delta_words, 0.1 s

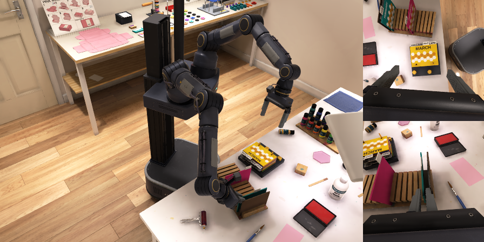R 237 971 684, 66 70 27, 38 0 -92, 10. L 413 829 1011, -22 94 -26, -45 14 88, 110. Base. Camera 1826, 0 64 77, 100 0 0

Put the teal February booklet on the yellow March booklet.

R right 8 down 6 away 3 tipaway 0 L right 0 tipaway 0 B500500500
